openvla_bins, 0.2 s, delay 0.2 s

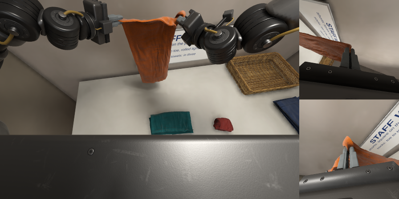R 119 -297 434, -35 -73 58, 66 25 71, 6. L -114 -300 429, 54 -57 62, 17 -65 -74, 3. Base. Head 0 63. Camera 818, 0 -45 -89

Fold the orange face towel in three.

128 128 128 128 128 128 9 128 128 128 128 128 128 0 128 128 128 128 128
